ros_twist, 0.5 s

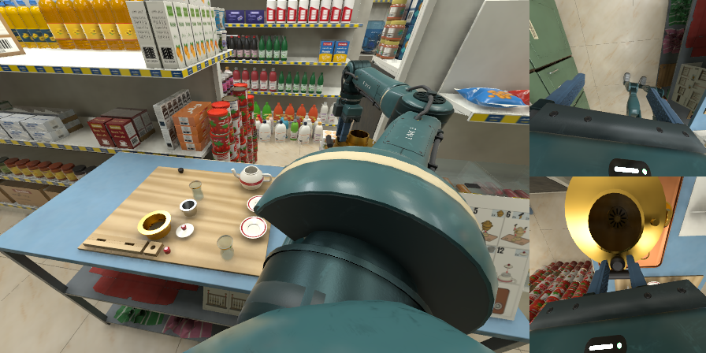R 124 -795 1052, 0 -1 -100, -49 87 -1, 31. L 452 369 1133, 0 0 -100, 0 -100 0, 110. Base. Head -63 38. Camera 69 -77 1382, 36 -70 -62, -89 -46 0

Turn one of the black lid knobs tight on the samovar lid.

right_twist: {linear: {x: 0.000, y: 0.000, z: 0.043}, angular: {x: 0.00, y: 0.00, z: 0.33}}
right_gripper: {position: 0.031}
left_twist: {linear: {x: 0.000, y: 0.000, z: 0.000}, angular: {x: 0.00, y: 0.00, z: 0.00}}
left_gripper: {position: 0.110}
cmd_vel: {linear: {x: 0.000, y: 0.000}, angular: {z: 0.000}}
head: {pan: 0.00, tilt: 0.00}
